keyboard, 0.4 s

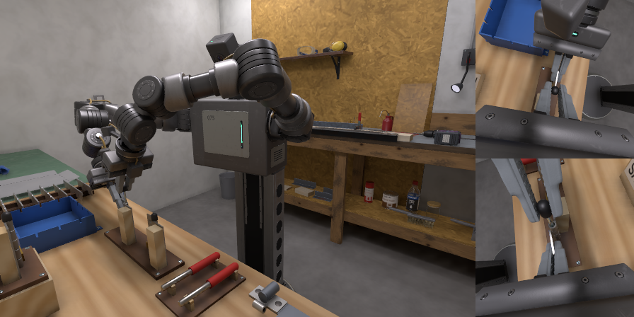R -342 314 727, 44 80 -41, -69 0 -72, 2. L -316 249 696, -39 85 37, 69 0 72, 14. Base. Camera 406, -1 25 97, 100 3 0

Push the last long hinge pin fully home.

R> x2 L> f29 x5
